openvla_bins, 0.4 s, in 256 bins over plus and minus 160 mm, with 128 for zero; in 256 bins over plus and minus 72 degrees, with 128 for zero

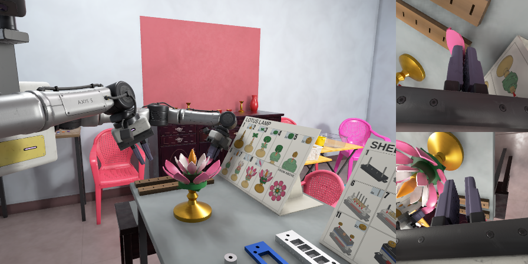R -146 68 686, 36 89 28, -86 44 -27, 12. L 60 105 1108, -43 90 -6, 76 40 52, 4. Base. Camera 1178, 0 -98 -17

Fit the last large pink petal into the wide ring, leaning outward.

93 121 72 126 128 129 32 118 108 46 135 100 123 0 128 128 128
